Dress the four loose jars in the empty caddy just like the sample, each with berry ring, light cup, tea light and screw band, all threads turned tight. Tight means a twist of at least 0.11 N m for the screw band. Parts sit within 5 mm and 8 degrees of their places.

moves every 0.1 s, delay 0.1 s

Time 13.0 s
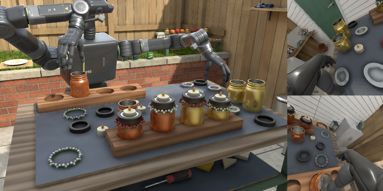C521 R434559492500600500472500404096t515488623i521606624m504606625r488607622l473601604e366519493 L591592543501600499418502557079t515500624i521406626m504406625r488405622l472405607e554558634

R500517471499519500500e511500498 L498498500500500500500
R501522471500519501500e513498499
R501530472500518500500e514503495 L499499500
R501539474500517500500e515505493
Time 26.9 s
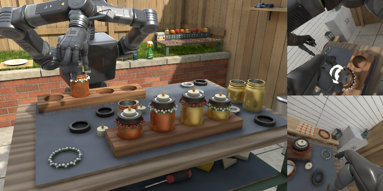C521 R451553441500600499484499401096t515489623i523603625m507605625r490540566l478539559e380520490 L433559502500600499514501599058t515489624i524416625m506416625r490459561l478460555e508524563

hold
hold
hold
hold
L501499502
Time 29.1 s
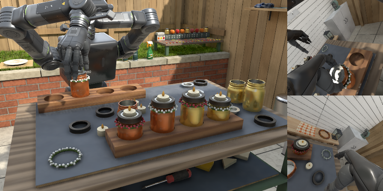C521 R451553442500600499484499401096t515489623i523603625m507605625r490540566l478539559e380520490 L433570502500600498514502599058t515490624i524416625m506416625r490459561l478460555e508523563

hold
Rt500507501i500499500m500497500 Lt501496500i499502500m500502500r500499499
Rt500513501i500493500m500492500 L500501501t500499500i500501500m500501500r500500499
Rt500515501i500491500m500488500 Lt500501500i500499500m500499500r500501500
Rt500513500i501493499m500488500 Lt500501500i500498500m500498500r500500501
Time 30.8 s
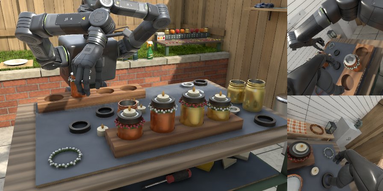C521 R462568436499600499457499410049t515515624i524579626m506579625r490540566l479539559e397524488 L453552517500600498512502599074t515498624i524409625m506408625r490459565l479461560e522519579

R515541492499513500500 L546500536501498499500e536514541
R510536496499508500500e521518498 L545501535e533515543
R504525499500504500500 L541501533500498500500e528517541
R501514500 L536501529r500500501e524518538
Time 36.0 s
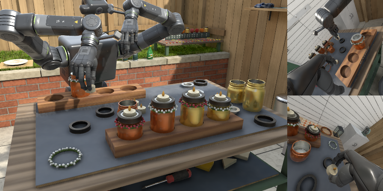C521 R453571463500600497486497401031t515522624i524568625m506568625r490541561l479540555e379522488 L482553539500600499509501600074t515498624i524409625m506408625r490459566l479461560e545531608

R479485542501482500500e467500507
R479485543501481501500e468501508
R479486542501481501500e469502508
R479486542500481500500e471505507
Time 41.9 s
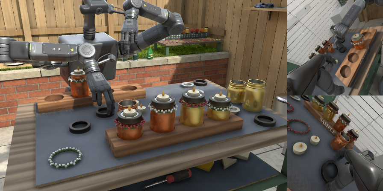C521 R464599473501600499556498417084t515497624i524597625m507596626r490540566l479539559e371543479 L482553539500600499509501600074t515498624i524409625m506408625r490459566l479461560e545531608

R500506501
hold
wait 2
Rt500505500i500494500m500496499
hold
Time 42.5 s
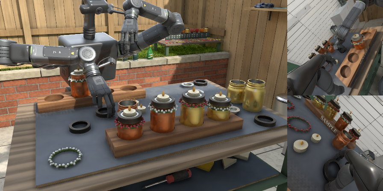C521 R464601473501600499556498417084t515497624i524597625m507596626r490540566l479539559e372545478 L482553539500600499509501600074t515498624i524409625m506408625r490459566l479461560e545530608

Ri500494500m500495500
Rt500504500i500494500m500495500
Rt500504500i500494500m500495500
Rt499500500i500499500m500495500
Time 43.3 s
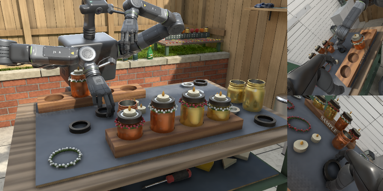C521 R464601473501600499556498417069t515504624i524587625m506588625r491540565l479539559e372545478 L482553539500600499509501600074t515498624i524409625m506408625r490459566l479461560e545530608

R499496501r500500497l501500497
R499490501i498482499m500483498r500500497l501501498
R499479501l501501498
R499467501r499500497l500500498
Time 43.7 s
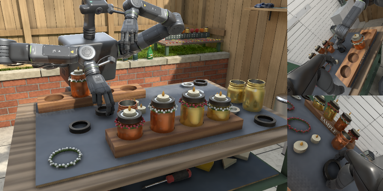C521 R464599473501600499556498417067t515505625i524587625m506587625r491540561l479540555e371544479 L482553539500600499509501600074t515498624i524409625m506408625r490459566l479461560e545530608

R497456504500498500500
R493449507500496500500t502534495m500484497r500501497l500500498e492481509
R489444512500493500500e486479511
R484445517500489500500
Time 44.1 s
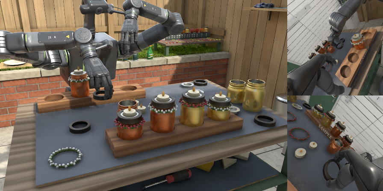C521 R462581474501600499559498419067t515505625i524587625m506587625r490540558l479540553e369539481 L482553539500600499509501600074t515498624i524409625m506408625r490459566l479461560e545530608

R478451522500485500500r499501499l500501499
R474461525500482501500
R472468527500481501500
R471475529500480500500r500501499l500501499
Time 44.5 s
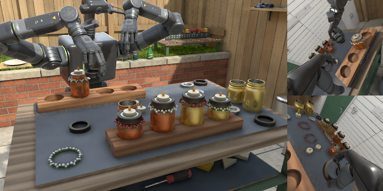C521 R453562483501600499576498435067t515505625i524587625m506587625r490541557l478541552e360534485 L482553539500600499509501600074t515498624i524409625m506408625r490459566l479461560e545530608

R471482529500480500500
R471486529500480500500e473509509
R471491528500481501500e474510509
R472497527501481501500e476513508
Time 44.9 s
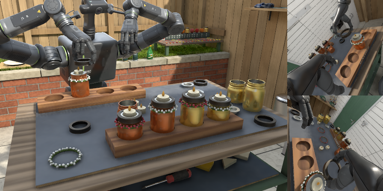C521 R441555495502600498591498458067t515505625i524587625m506587625r490542556l478542551e349538488 L482553539500600499509501600074t515498624i524409625m506408625r490459566l479461560e545531608

R478505523501485500500
R487510514501491500500
R495510506
R499505502500499501500
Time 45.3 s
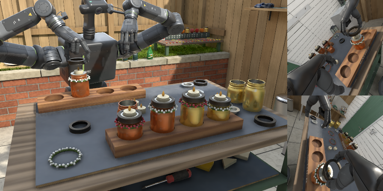C521 R433558502502600499597498475067t515505625i524587625m506587625r490542556l478542551e340543491 L482553539500600499509501600074t515498624i524409625m506408625r490459566l479461560e545531608

hold
R500499502500500500500
R500499502
R501502502501500501500
R503507501501500504500
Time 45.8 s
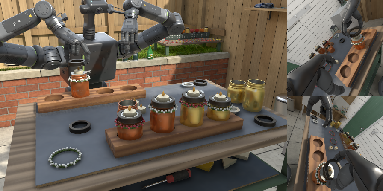C521 R433559503501600500597498476067t515505625i524587625m506587625r490542556l478542551e340544491 L482553539500600499509501600074t515498624i524409625m506408625r490459566l479461560e545531608

R504511501502500508500
R505514501502500510500
R504514501502500510500
R503512501502500508500
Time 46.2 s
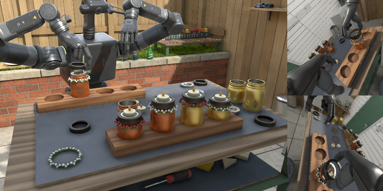C521 R434563503492600502597508476067t515505625i524587625m506587625r490542556l478542551e344542489 L482553539500600499509501600074t515498624i524409625m506408625r490459566l479461560e545531608

R502508501501500504500
R500506501500500502500
R498503501
R496501502
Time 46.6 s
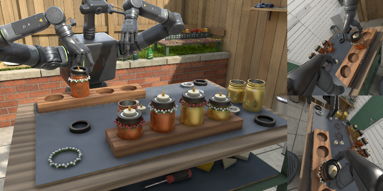C521 R435568502484599504596516476067t515505625i524587625m506587625r490542556l478542551e347541488 L482553539500600499509501600074t515498624i524409625m506408625r490459566l479461560e545531608

R495500503500500498500
R496500503499500496500
R497501502498500493500
R498501501498500491500
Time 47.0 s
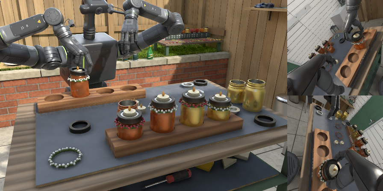C521 R433568503487599503596514476067t515505625i524587625m506588625r490542556l478542551e345543488 L482553539500600499509501600074t515498624i524409625m506408625r490459566l479461560e545531608

R498501501498500491500
R499500502498500492500
R500500502498500494500
hold
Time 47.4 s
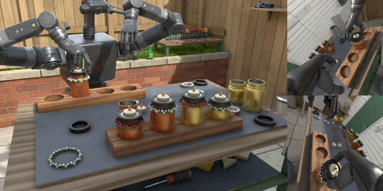C521 R433569503499600500597501476067t515505625i524587625m506588625r490542556l478542551e339548491 L482553539500600499509501600074t515498624i524409625m506408625r490459566l479461560e545531608

Rt501533495r500501499
hold
hold
hold
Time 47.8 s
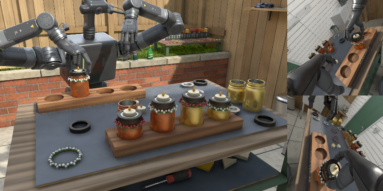C521 R434569503501600500597499476067t515505624i524587625m506588625r490543556l478542551e338549491 L482553539500600499509501600074t515498624i524409625m506408625r490459566l479461560e545531608

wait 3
R501500501
R501502501
R501503502
R500504502500501500500
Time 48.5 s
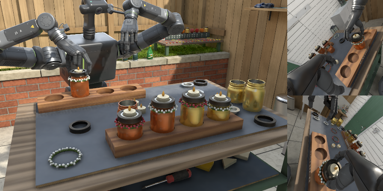C521 R434570503501600500597498476067t514505624i524587625m506587625r490543556l478542551e338549491 L482553539500600499509501600074t515498624i524409625m506408625r490459566l479461560e545531608

R500505502500506500500
R500505502500513500500
R501505502500526501500t505534496e506486499
R501505502501539501500e516474498
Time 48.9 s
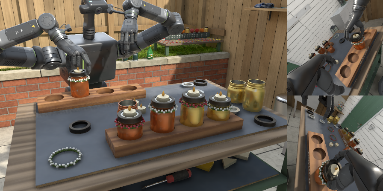C521 R434570503502600499593497463067t512505624i523586625m506587625r490543556l478542551e338548491 L482553539500600499509501600074t515498624i524409625m506408625r490459566l479461560e545531608

R501505502501548501500e528465496
R501505502500553501500e541458495
R500505501500555501500e548454499
R500505501500555501500e552455504
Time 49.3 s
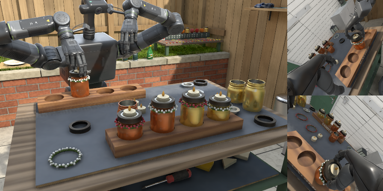C521 R434570502501600499549498413067t513505624i523586625m506587625r490543556l478542551e348535490 L482553539500600499509501600074t515498624i524409625m506408625r490459566l479461560e545531608

R500505501500556501500e554459507
R500505502501556501500t506534496e552466509
R500505502501555501500e545467515
R499505502501555501500e538468522
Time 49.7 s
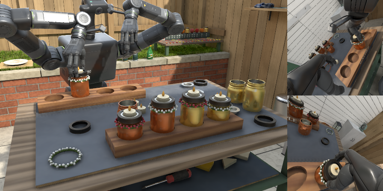C521 R434570502500600498473499404067t514505624i523587625m506588625r490543556l478542551e368518493 L482553539500600499509501600074t515498624i524409625m506408625r490459566l479461560e545531608

R499505501500556500500e533469526
R500505501500556500500e529479520
R500505501501551500500e523486515
R499505501501545500500e521478529
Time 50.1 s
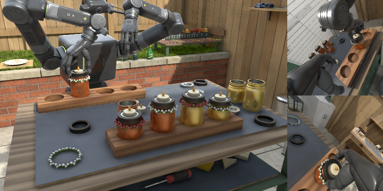C521 R433571502499600498413498450067t517505624i524587625m506587625r490543556l478542551e381506502 L482553539500600499509501600074t515498624i524409625m506408625r490459566l479461560e545530608

R499505500501534500500t501533496e517474537
R500504501500524499500e515479532
R499504500500512499500e509490516
hold
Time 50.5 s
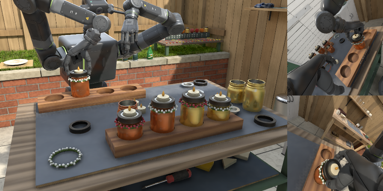C521 R433571502498600499400498492067t517505624i524587625m506587625r490543556l478542551e388498514 L482553539500600498509501600074t515498624i524409625m506408625r490459566l479461560e545531608

hold
hold
R500501502t500527497i499486499m500488498
R500498503t500510500i500495500m500495500
Rt500499500i500501500m500501500
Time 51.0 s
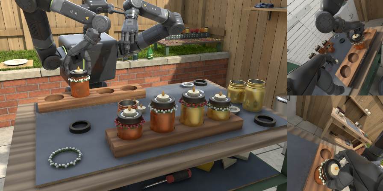C521 R433570502498600499400498493067t517505624i524587625m506587625r490543556l478542551e389496516 L482553539500600499509501600074t515498624i524409625m506408625r490459566l479461560e545531608

R500498502500499500500
R500499502500494500500t500498500i499501500m500501500e498503495
R500499501500487500500t500498500i499502500m500502500e494507489
R499499501500474500500t499496500i500505500m500505500r500500501l500500501
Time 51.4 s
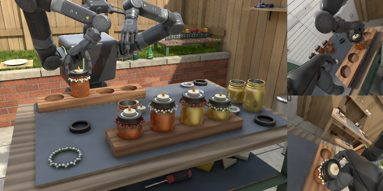C521 R434570503498600499401498490072t517503624i524589625m506589625r490543556l478542551e388497516 L482553539500600499509501600074t515498624i524409625m506408625r490459566l479461560e545530608

R499499500500461500500t499494500i500508500m500508500r500498504l500498504
R499499501500452500500m500506500r500497505l500499503e476511482
R499499501500448500500t499498500i500503500r500498506l501498505
R499500500500445500500l500500503e465524472
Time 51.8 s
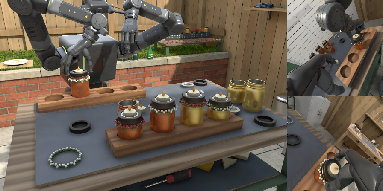C521 R434570503498600499418498443085t516497624i524597625m506597625r490541559l478540554e382500511 L482553539500600498509502600074t515498624i524409625m506408625r490459566l479461560e545530608

R499500500500445500500l500500503e461530472
R499500500500446500500r500500502l500500502
R499499500500446500500r500500502e456543473
R499499501500446500500r500500502e456553472
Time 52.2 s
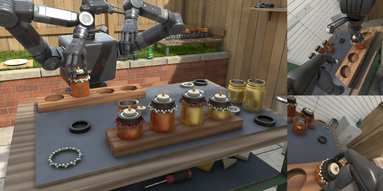C521 R434570503500600499482499402086t515496624i524597625m506597625r490540563l478540558e366511500 L482553539500600499509501600074t515498624i524409625m506408625r490459566l479461560e545531608

R499500501500446500500r500500502l501500501
R499500501500446500500
R499499501499446500500
R499499501499449500500l500499501
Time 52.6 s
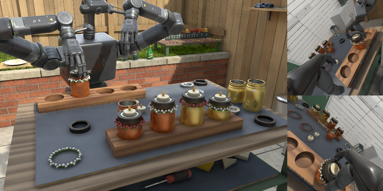C521 R434570503501600499556499417086t515496624i524597625m506597625r490540566l479540559e347533492 L482553539500600499509501600074t515498624i524409625m506408625r490459566l479461560e545531608

R500499501500454500500
R501499501500465500500
R501499501500478500500
R500499501500489500500
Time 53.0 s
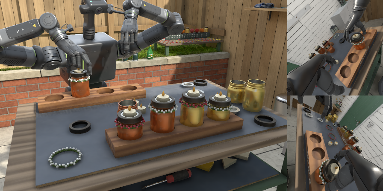C521 R434570503501600499594498467086t515496624i524597625m506597625r490540566l479539560e338547492 L482553539500600499509501600074t515498624i524409625m506408625r490459566l479461560e545531608

hold
hold
hold
Rt500505500i500495500m500494500
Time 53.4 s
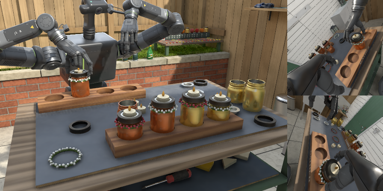C521 R434570503502600500597498476086t515496624i524597625m506597625r490540566l479539560e337548492 L482553539500600499509501600074t515498624i524409625m506408625r490459566l479461560e545531608

hold
Rt500505500i500495500m500494500
Rt499505500i500495500m500495500
Rt499505500i500495500m500495500
Rt500505500i500495500m500495500
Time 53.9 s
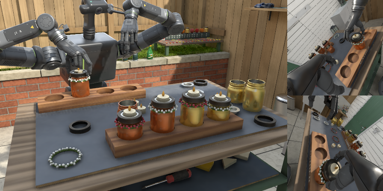C521 R434570503502600500597498476072t515503624i524590625m506590625r490540566l479539560e337548492 L482553539500600499509501600074t515498624i524409625m506408625r490459566l479461560e545531608

Rt500501500i500499500m500499500
Rt500512500i500494500m500494500r500500499l500501499
Rt501525499i499488500m500489499r500500497l501500497
Rt502534496i499484500m500484498l501500497
R500500501r500500497l501501497
R500502501t502533495i499483499m500483497r500500497l501500497
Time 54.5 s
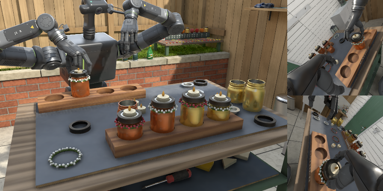C521 R434570503501600500597498476067t515506625i524588625m506588625r490540563l479539557e337548492 L482553539500600499509501600074t515498624i524409625m506408625r490459566l479461560e545531608

R500503501500503500500r500500497l500500498
R500504501500509500500r500500497l500500498
R500504502500520500500
R500504502500533500500r500501497l500501498e511480500
